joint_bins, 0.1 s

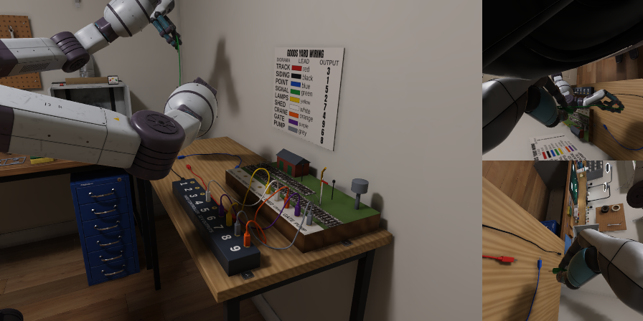R joints 97 -1 -70 67 101 -59 -109, 745 379 126, 40 57 -72, -83 55 -3, 0, tips 21 43 152, 25 69 155, 9 54 80. L joints 116 55 -50 66 127 -113 -113, 741 427 472, 41 -41 -82, 71 71 0, 0, tips 19 -45 153, 29 -69 155, 9 -56 78. Torso joints 430. Base. Camera 417 -832 445, 41 85 -33, 90 -43 1

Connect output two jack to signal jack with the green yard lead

130 135 125 141 127 133 139 0 128 128 128 128 128 128 128 128 128 129 126 128 126 127 128 128 0 128 128 128 128 128 128 128 128 128 127 128 128 128
